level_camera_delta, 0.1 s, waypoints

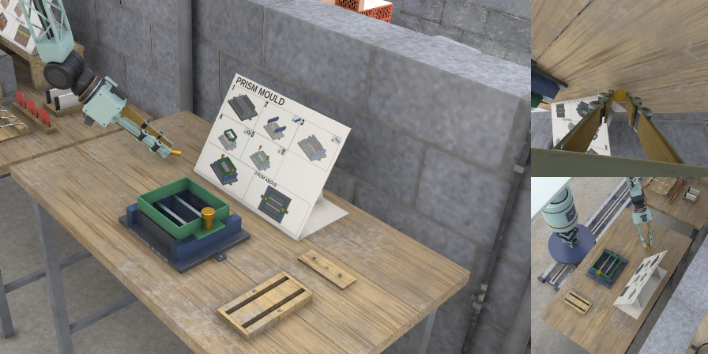R -254 859 1558, 74 67 2, -7 5 100, 30. Base. Camera 912, 3 52 85, 100 -5 0

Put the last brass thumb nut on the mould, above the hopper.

R500470490469480501470 B500500500
